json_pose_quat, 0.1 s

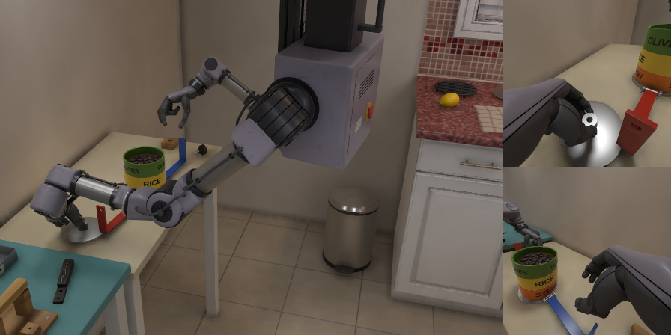R 600 -236 171, -8 50 -86, 86 48 20, 38, tips 15 20 124, 23 73 126, 5 73 125, -11 40 66, -27 38 59. L 631 213 30, -22 -43 -88, -89 45 0, 19, tips 14 -29 124, 22 -63 126, 5 -63 124, -11 -40 59, -27 -38 53. Base. Camera -355 1205 932, 37 -80 -48, -90 -43 2
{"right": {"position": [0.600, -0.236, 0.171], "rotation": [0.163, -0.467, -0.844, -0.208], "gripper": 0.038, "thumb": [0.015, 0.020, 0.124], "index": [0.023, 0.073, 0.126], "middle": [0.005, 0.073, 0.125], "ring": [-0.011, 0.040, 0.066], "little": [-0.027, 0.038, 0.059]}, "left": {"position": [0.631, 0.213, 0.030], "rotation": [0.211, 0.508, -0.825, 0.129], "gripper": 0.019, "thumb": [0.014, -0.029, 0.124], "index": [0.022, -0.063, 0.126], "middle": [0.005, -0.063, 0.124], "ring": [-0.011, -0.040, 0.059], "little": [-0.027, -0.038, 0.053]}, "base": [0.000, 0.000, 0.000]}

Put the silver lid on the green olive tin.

{"right": {"position": [0.599, -0.236, 0.171], "thumb": [0.015, 0.021, 0.124], "ring": [-0.012, 0.041, 0.065]}, "left": {"position": [0.639, 0.214, 0.029], "rotation": [0.211, 0.508, -0.825, 0.128], "gripper": 0.004, "thumb": [0.017, -0.051, 0.117], "index": [0.021, -0.049, 0.121], "middle": [0.005, -0.054, 0.121], "ring": [-0.011, -0.041, 0.057], "little": [-0.027, -0.039, 0.052]}}
